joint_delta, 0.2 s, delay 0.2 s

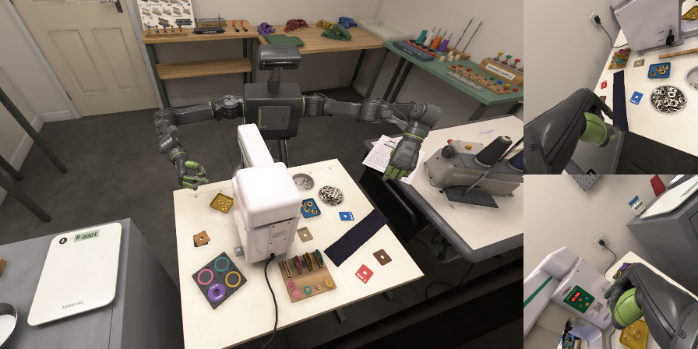R joints 81 76 -67 98 114 -25 61, 575 -297 908, 36 92 -17, 93 -37 0, 0, tips 21 44 80, 17 48 125, 6 44 74, -10 40 66, -22 39 60. L joints 114 37 -80 41 103 -90 -26, 602 324 928, -3 -1 -100, -82 58 2, 6, tips 15 -31 124, 16 -61 125, 6 -43 74, -10 -41 66, -21 -39 59. Torso joints 104. Base. Camera 1116 -189 1515, -67 10 -73, 10 99 4

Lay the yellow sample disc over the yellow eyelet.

R500500500500500500500500t500500500i500500500m500500501r500500500l500500500 L500500500500500500500501t500500500i500499500m500500500r500500500l500500500 B529524421
